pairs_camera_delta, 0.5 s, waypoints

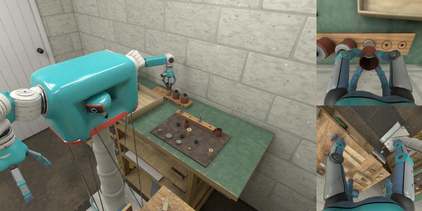R -365 194 507, -4 86 51, 68 -35 64, 126, tips 0 -73 123, 72 0 123, 0 72 123, -72 0 123. L 89 -177 1583, 1 82 57, -100 3 -3, 38, tips 0 26 122, 26 0 122, 0 -26 123, -25 0 123. Base. Camera 901, -1 -82 -58

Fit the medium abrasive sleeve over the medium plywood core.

R: position x=+0 y=+0 z=+0 | L: position x=+1 y=+3 z=+3 rotation rx=+0.1 ry=+0.0 rz=+0.0 grip=-14 thumb thumb_x=+0 thumb_y=-13 thumb_z=-5 index index_x=-20 index_y=+0 index_z=-8 middle middle_x=+0 middle_y=+19 middle_z=-8 ring ring_x=+20 ring_y=+0 ring_z=-9 | base forward=+0 left=+0 turn_left=+0.0
